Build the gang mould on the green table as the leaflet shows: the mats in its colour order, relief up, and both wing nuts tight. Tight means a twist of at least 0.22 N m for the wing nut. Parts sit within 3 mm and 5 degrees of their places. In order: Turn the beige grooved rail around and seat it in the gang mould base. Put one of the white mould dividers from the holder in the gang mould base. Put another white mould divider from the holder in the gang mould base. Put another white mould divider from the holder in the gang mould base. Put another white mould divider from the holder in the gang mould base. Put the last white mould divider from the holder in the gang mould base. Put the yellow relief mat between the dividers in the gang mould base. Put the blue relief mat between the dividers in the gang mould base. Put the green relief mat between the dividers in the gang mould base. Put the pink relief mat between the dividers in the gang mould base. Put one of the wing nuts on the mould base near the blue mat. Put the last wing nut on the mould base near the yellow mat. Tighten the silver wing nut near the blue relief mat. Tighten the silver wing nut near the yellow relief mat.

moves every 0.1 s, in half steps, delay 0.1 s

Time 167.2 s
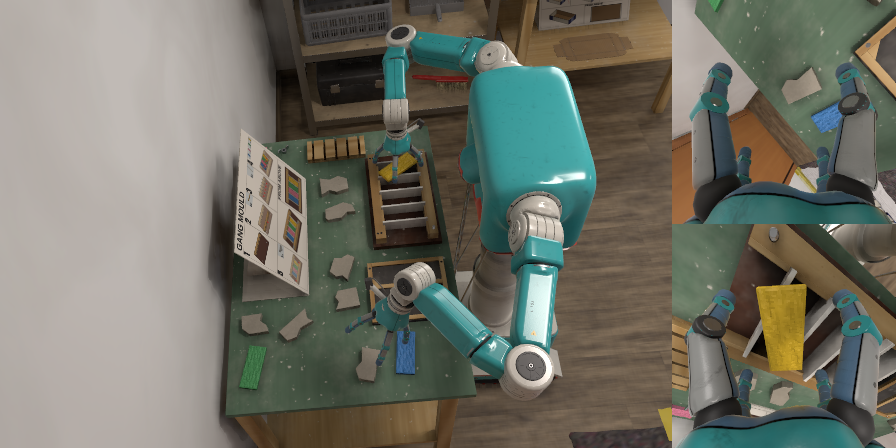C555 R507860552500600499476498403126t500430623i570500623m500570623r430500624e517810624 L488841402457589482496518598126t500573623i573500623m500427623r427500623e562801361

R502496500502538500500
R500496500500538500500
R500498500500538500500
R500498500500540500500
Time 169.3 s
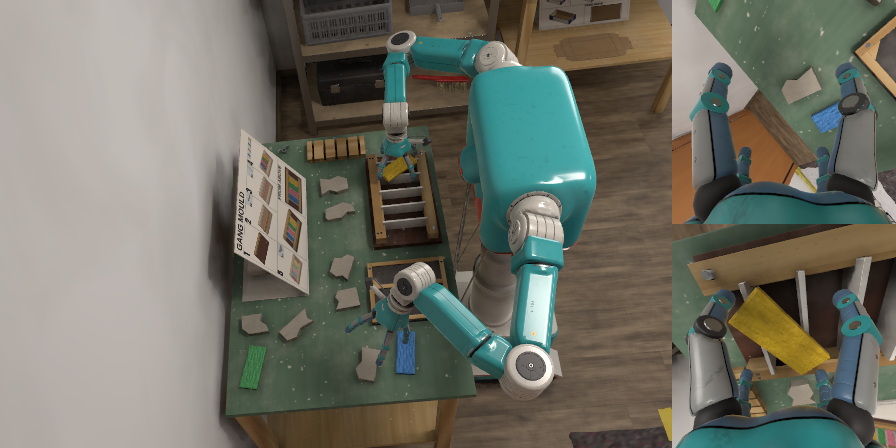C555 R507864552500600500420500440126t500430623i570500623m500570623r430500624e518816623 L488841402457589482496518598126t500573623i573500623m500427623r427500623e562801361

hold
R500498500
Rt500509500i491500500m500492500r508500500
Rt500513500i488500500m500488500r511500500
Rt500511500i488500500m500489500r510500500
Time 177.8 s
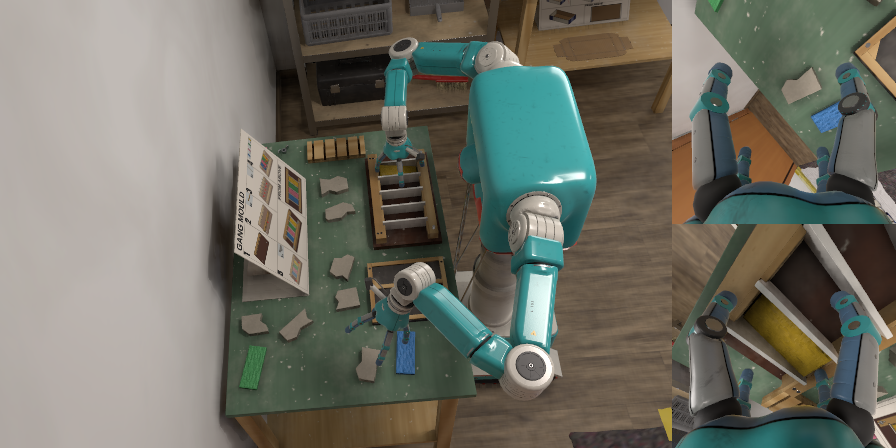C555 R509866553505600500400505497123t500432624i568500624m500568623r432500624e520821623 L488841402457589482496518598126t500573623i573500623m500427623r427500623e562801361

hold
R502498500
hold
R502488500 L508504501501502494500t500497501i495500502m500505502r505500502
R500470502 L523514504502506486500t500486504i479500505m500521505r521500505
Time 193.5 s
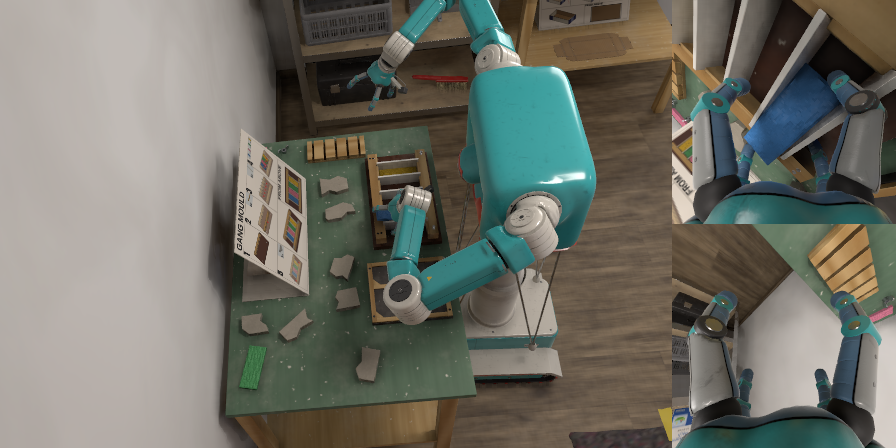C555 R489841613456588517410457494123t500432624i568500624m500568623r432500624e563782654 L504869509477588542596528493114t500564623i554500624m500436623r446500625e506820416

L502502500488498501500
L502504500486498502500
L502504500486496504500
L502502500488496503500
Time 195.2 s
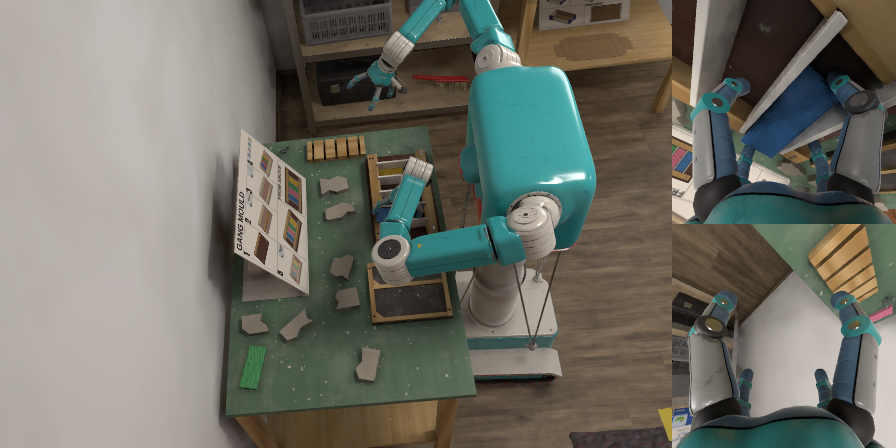C555 R489841613456588517410457494123t500432624i568500624m500568623r432500624e563782654 L504871509472596504596528493115t500564623i554500624m500436623r446500625e501814437

Lt500501500i501500500m500499500r499500500
Lt500502500i503500500m500498500r497500500
Lt500503500i504500500m500497500r496500500
Lt500505499i505500500m500496500r495500500
Lt500506500i510500500r491500500
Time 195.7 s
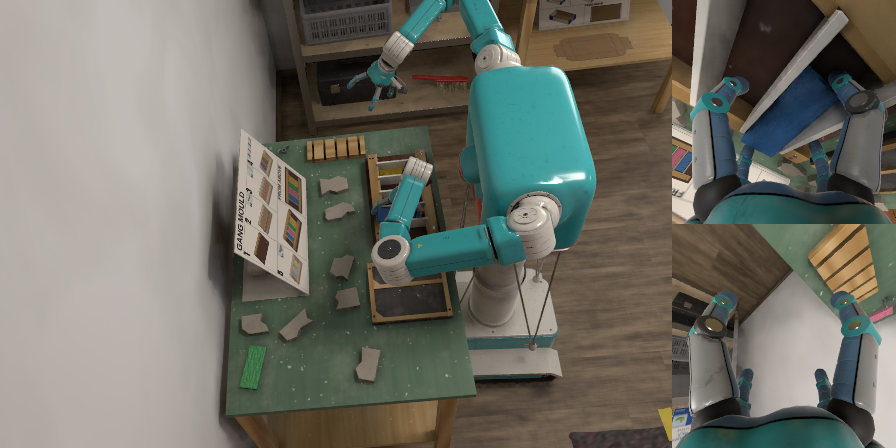C555 R489841613456588517410457494123t500432624i568500624m500568623r432500624e563782654 L504871509472596504596528493122t500567623i558500625m500432623r443500625e501814437

Lt500504500i509500499m500500501r491500499
Li507500499r493500499
Lt500501500r496500499
L502500500500500500500t500500499i502500499r497500499
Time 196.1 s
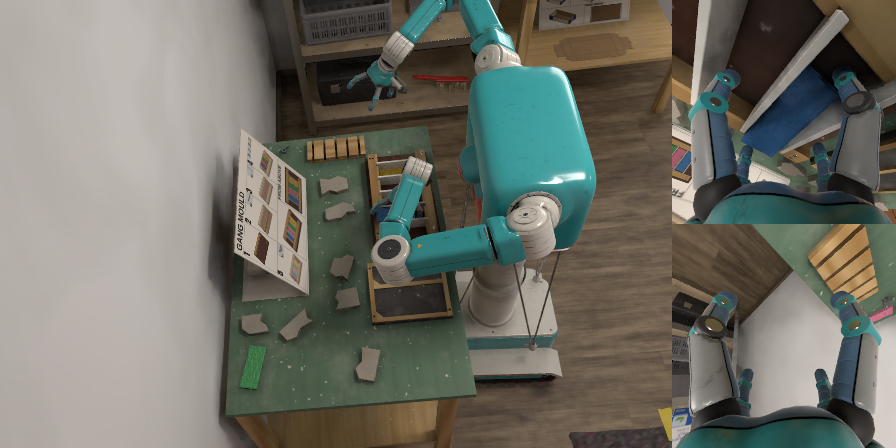C555 R489841613456588517410457494123t500432624i568500624m500568623r432500624e563782654 L504870509473596504596528493125t500570623i566500624m500432623r434500624e501814437

L502498500499500494500
L502492500499500488500t500499499
L502486500498500480500t500499501i501500500
L502484500497500474500t500499501
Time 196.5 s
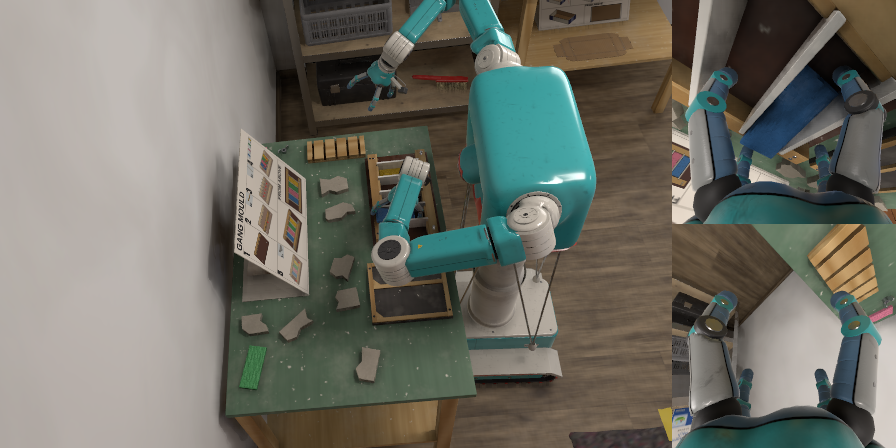C555 R489841613456588517410457494123t500432624i568500624m500568623r432500624e563782654 L504870509479598503597521492124t500569622i567500623m500432624r432500624e501813437

L502484502497500474500
L506486501497500476500
L512490501500500480500
L520496500500500484500
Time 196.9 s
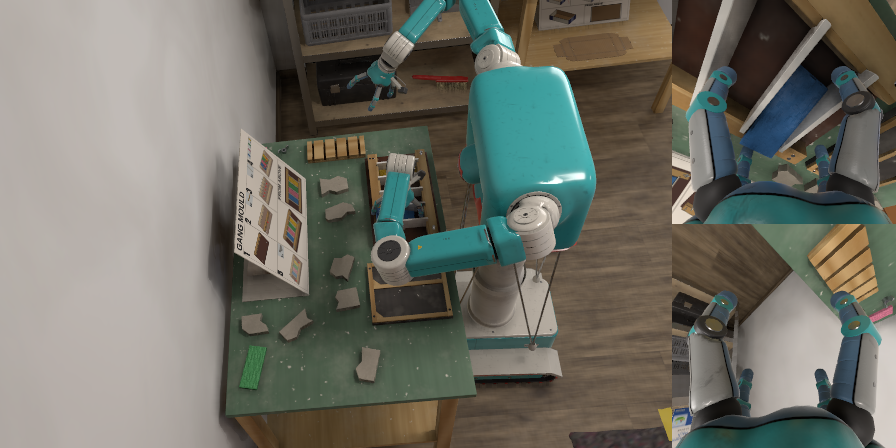C555 R489841613456588517410457494123t500432624i568500624m500568623r432500624e563782654 L506867510499600502600501492123t500568623i568500623m500432624r432500623e501813436

L522498500501500490500
L524498501499500494500
L524498501500500496500
L524498501500500496500
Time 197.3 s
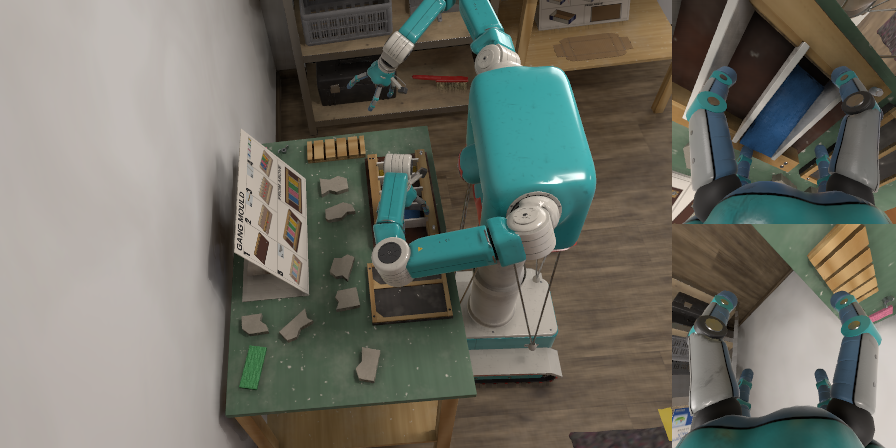C555 R489841613456588517410457494123t500432624i568500624m500568623r432500624e563782654 L510867510505600502600495492123t500568623i568500623m500432624r432500623e501814437

hold
L506498499
L502498500
hold
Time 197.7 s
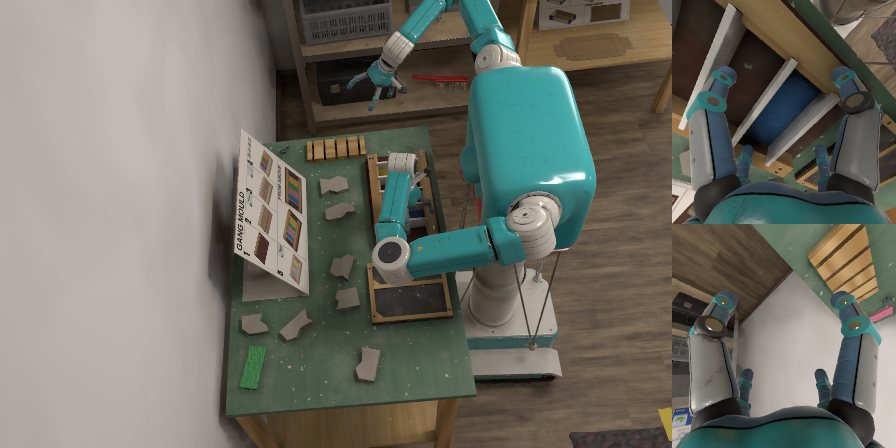C555 R489841613456588517410457494123t500432624i568500624m500568623r432500624e563782654 L512867510506600502600494492123t500568623i568500623m500432623r432500623e501815437

L502494500
L502478500
L500460500
L500454500
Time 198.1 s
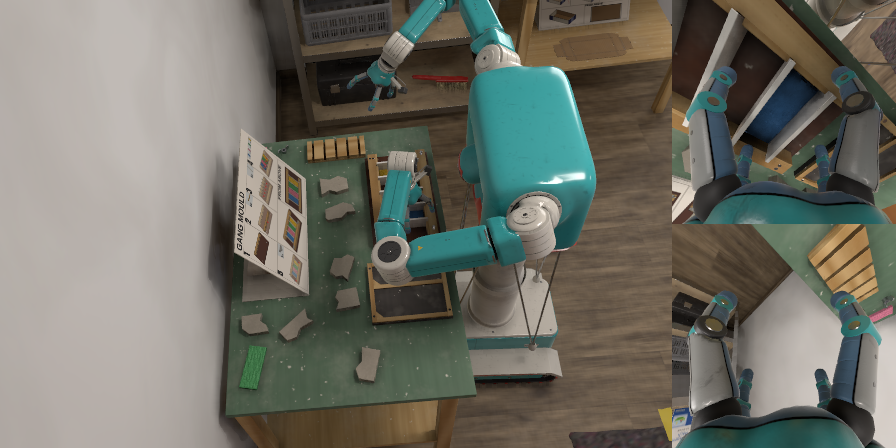C555 R489841613456588517410457494123t500432624i568500624m500568623r432500624e563782654 L512862510506600502600494492123t500568623i568500623m500432624r432500623e501812437

L502460500
L502476500
hold
hold
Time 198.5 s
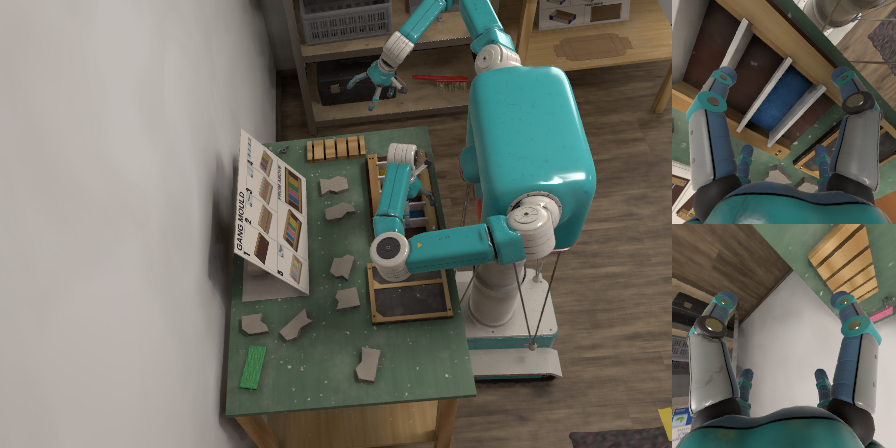C555 R489841613456588517410457494123t500432624i568500624m500568623r432500624e563782654 L512858510506600502600494492123t500568623i568500623m500432624r432500623e500809437

hold
B500500497
B501500488
B503500473
R504498501 B504499459
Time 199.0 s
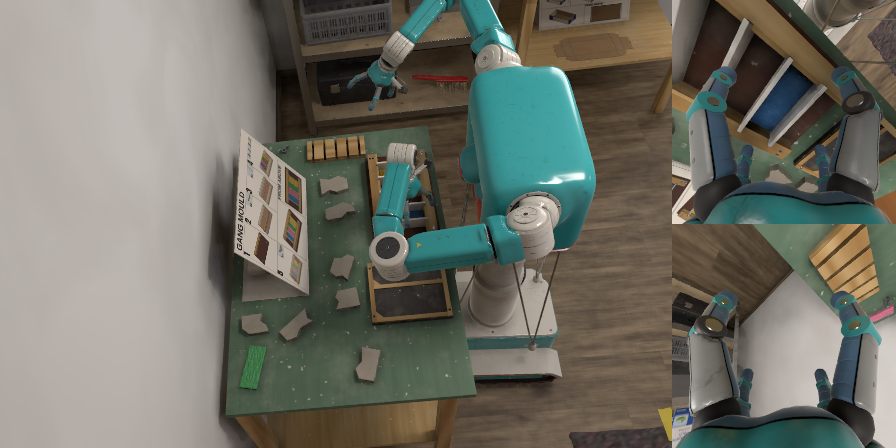C555 R491841615457588518410457495123t500432624i568500624m500568623r432500624e568782654 L512858511506600502599494490123t500568623i568500623m500432624r432500623e497809440

L500498502 B505498450
R502498502 L500498502 B506496442
B507495435
B508493432
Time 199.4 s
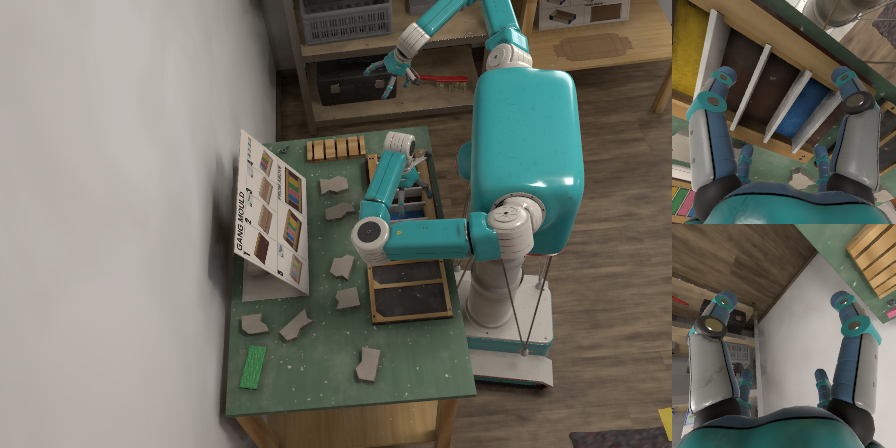C555 R508841628460588525410457511123t500432624i568500624m500568623r432500624e592781654 L511858523507600501596494474123t500568623i568500623m500432624r432500623e483809456

B508490433
L501498502500502500500 B508488436
R500498500 L500498500 B508486439
B509484444
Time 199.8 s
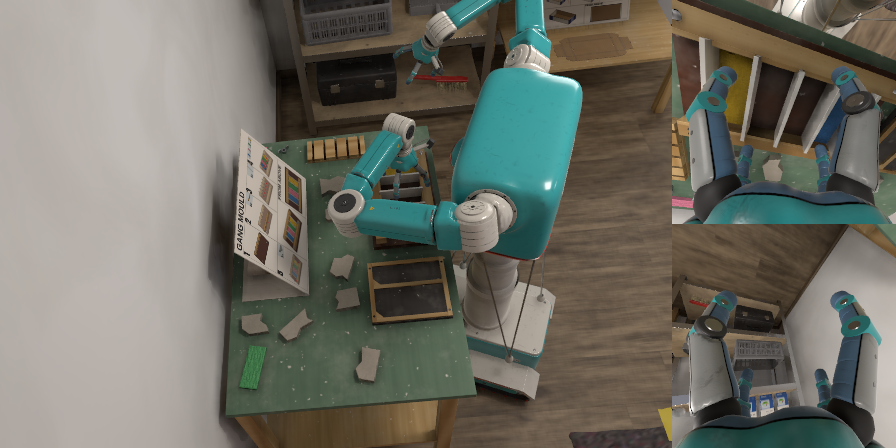C555 R532841641467588533415457530123t500432624i568500624m500568623r432500624e620781648 L513858537507600499588494453123t500568623i568500623m500432624r432500623e471809478

B509482455
B508481466
R499496498 B506479481
R499496498 B504478491
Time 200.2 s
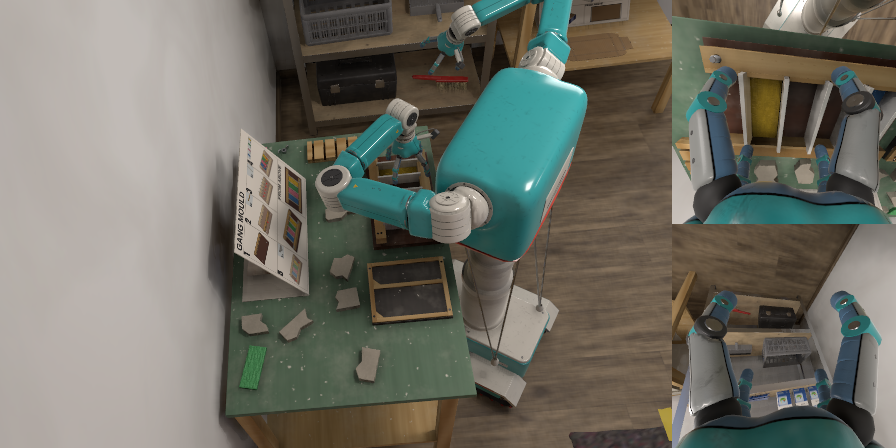C555 R549841647472588537420457542123t500432624i568500624m500568623r432500624e634781642 L514858547506600498580494440123t500568623i568500623m500432624r432500623e466809492

hold
R502496499 L503496498500498500500
hold
hold
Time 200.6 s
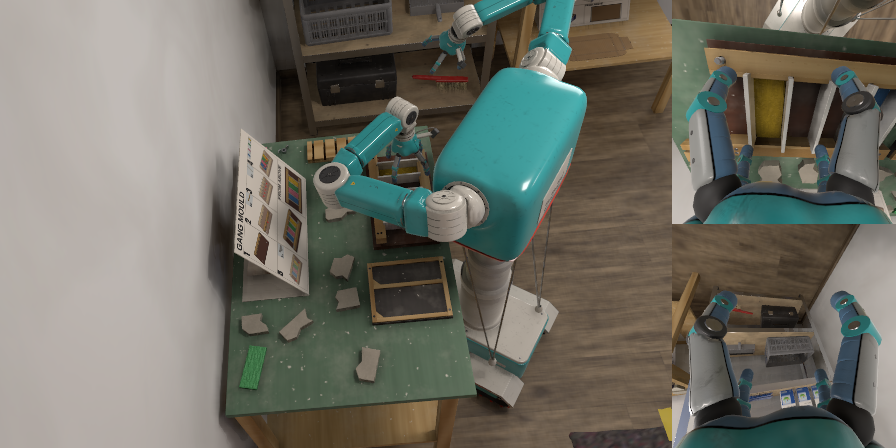C555 R549841647472588538420457542123t500432624i568500624m500568623r432500624e634782642 L515858547506600498580494441123t500568623i568500623m500432624r432500623e465809492

hold
hold
B500500500 E508508
E532531
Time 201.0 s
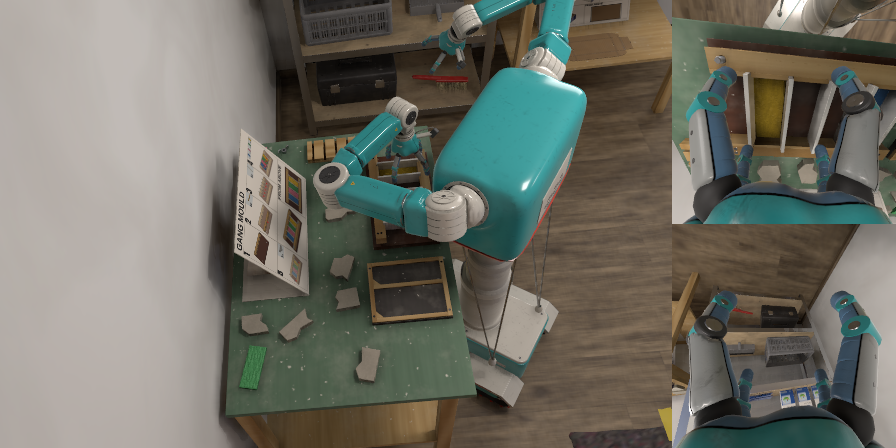C555 R549841647472588538420457542123t500432624i568500624m500568623r432500624e634782642 L514858547507600498580494441123t500568623i568500623m500432624r432500623e466809492

E562559
E584579
E584579
E562558
